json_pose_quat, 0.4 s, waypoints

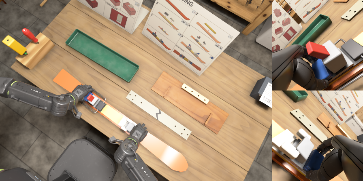R 493 -157 49, -1 -3 -100, 100 0 -1, 44, tips 13 11 104, 18 68 105, 3 68 105, -11 59 102, -23 62 92. L 492 156 49, 2 1 -100, -100 -3 -2, 44, tips 13 -13 104, 18 -69 105, 4 -70 105, -10 -62 102, -23 -63 92. Base. Camera 474 -148 972, 20 12 -97, 58 -81 2
{"right": {"position": [0.493, -0.157, 0.049], "rotation": [0.008, 0.706, 0.708, -0.013], "gripper": 0.044, "thumb": [0.013, 0.011, 0.104], "index": [0.018, 0.068, 0.105], "middle": [0.003, 0.068, 0.105], "ring": [-0.011, 0.059, 0.102], "little": [-0.023, 0.062, 0.092]}, "left": {"position": [0.492, 0.156, 0.049], "rotation": [0.011, -0.717, 0.697, -0.001], "gripper": 0.044, "thumb": [0.013, -0.013, 0.104], "index": [0.018, -0.069, 0.105], "middle": [0.004, -0.070, 0.105], "ring": [-0.010, -0.062, 0.102], "little": [-0.023, -0.063, 0.092]}, "base": [0.000, 0.000, 0.000]}

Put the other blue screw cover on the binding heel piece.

{"right": {"position": [0.492, -0.158, 0.037], "rotation": [0.006, 0.706, 0.708, -0.016], "gripper": 0.029, "thumb": [0.016, 0.045, 0.095], "index": [0.017, 0.047, 0.101], "middle": [0.003, 0.055, 0.102], "ring": [-0.011, 0.060, 0.102], "little": [-0.023, 0.061, 0.092]}, "left": {"position": [0.492, 0.156, 0.036], "rotation": [0.007, -0.717, 0.697, 0.003], "gripper": 0.029, "thumb": [0.017, -0.047, 0.093], "index": [0.017, -0.046, 0.100], "middle": [0.004, -0.058, 0.102], "little": [-0.023, -0.064, 0.092]}}
